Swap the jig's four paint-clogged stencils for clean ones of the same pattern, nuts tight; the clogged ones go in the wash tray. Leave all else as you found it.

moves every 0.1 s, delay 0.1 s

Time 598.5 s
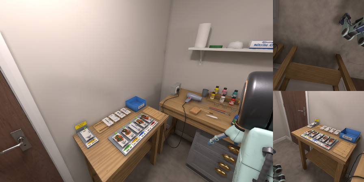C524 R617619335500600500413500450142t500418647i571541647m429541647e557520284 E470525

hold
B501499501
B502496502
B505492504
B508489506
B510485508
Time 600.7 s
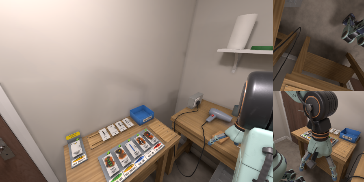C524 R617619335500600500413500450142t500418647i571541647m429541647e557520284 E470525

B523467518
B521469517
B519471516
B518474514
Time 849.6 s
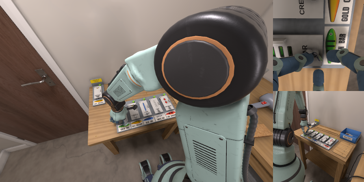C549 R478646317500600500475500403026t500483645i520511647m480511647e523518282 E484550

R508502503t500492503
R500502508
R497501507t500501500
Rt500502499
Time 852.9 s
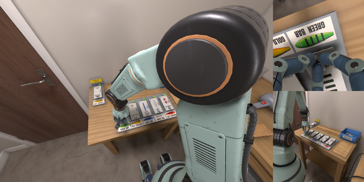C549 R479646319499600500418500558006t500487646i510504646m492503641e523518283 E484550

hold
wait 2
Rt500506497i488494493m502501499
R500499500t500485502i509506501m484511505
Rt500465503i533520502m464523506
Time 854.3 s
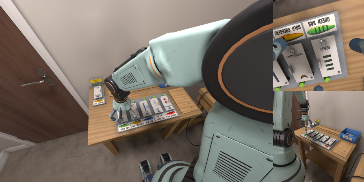C549 R485627319499600500412499548104t500440646i551529647m447530646e534512274 E484550

R553480503500485499500
R556487503500483499500
R559488503500482499500
R558489503500481499500
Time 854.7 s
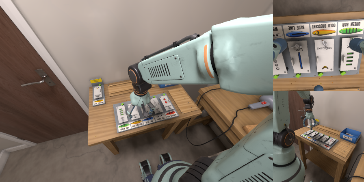C549 R507618321499600500404499528104t500440646i551529647m448530647e546507262 E484550

R558489503500481499500
R555489503500481498500
R550491503500481498500
R542493503500481498500
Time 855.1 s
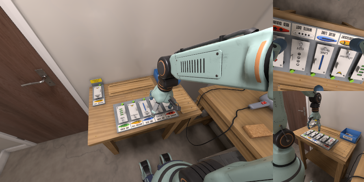C549 R531613322499600500400499500104t500440646i551529647m448530647e550506251 E484550

R534494503500482499500
R524496502500486499500
R516497501500490498500
R508499500500495498500
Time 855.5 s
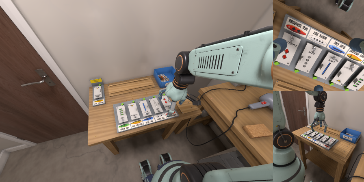C549 R544610323499600500403499476104t500440646i551529647m448530647e548506247 E484550

R503500500500498499500
hold
hold
hold
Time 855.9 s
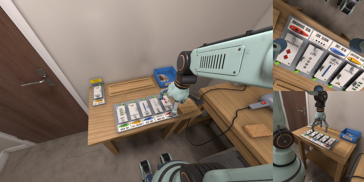C549 R546610323500600500404500473104t500440646i551529647m448530647e548506247 E484550

hold
hold
hold
hold
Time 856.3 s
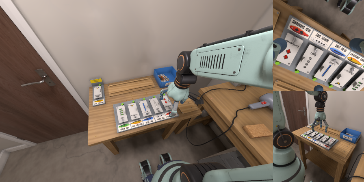C549 R546610323501600500404501473104t500440646i551529647m448530647e548506247 E484550

hold
hold
hold
hold
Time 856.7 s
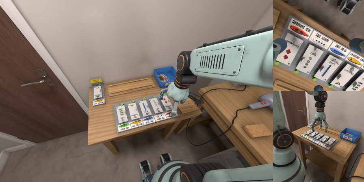C549 R546610323501600500404501473104t500440646i551529647m448530647e548506247 E484550

done
